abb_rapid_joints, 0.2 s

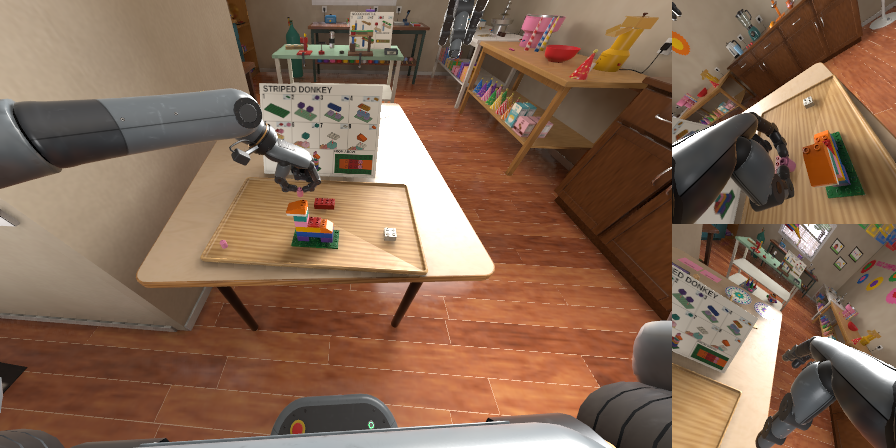R joints 109 65 -66 62 -102 95 -145, 644 -242 1152, 0 0 -100, 95 -30 0, 96, tips 17 -13 122, 29 106 123, 6 107 125, -18 107 121. L joints 95 65 -85 103 121 -49 -28, 582 64 870, 1 0 -100, -24 97 -1, 3, tips 16 -32 107, 25 -57 109, 6 -45 63, -13 -42 57. Torso joints 469. Base. Camera 130 -3 1224, 68 -3 -73, -5 -100 0
T_ROB_R: MoveAbsJ [108.7,65.4,-65.7,62.0,-101.7,94.7,-144.6], vmax, fine, tool0;
T_ROB_R: g_MoveTo 96.0;
T_ROB_R: Set_thumb [16.9,-12.7,121.9];
T_ROB_R: Set_index [29.1,106.0,123.5];
T_ROB_R: Set_middle [5.6,107.0,124.6];
T_ROB_R: Set_ring [-18.0,106.8,121.1];
T_ROB_L: MoveAbsJ [94.7,65.1,-84.8,102.5,120.8,-49.2,-28.1], vmax, fine, tool0;
T_ROB_L: g_MoveTo 2.8;
T_ROB_L: Set_thumb [16.3,-31.8,107.4];
T_ROB_L: Set_index [24.9,-57.3,108.8];
T_ROB_L: Set_middle [5.6,-44.8,63.3];
T_ROB_L: Set_ring [-13.5,-42.0,57.1];
Set_torso [469.5];
Set_base [0.0,0.0,0.0];

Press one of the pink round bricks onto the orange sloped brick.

T_ROB_R: MoveAbsJ [108.8,65.4,-65.7,62.0,-101.7,94.7,-144.6], vmax, fine, tool0;
T_ROB_R: Set_thumb [16.8,-12.7,121.9];
T_ROB_L: MoveAbsJ [95.1,65.5,-81.6,102.3,127.1,-55.6,-37.4], vmax, fine, tool0;
T_ROB_L: g_MoveTo 0.0;
T_ROB_L: Set_thumb [18.1,-38.0,105.0];
T_ROB_L: Set_index [24.4,-51.2,105.7];
T_ROB_L: Set_middle [5.6,-44.3,64.0];
T_ROB_L: Set_ring [-13.3,-41.7,57.3];
Set_base [-0.2,0.0,0.0];
